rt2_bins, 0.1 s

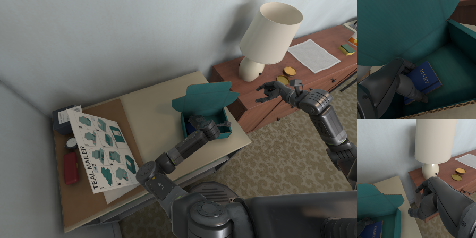R 513 -116 1042, 22 60 -77, 94 -35 0, 34, tips 15 13 124, 15 80 126, 6 44 74, -10 40 66, -22 39 59. L 460 143 817, 1 0 -100, -98 -22 -1, 88, tips 15 4 125, 21 -99 126, 4 -98 125, -13 -99 122, -28 -99 105. Base. Camera 61 305 1629, 49 -6 -87, -5 -100 4

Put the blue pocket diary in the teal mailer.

0 128 128 128 128 128 128 166 128 128 128 128 128 128 128 128 128 128 128 128 128 128 128 128 128 132 128 128 128 23 128 128 128 128 128 128 128 128 128 128 128 128 128 128 128 128 128 128
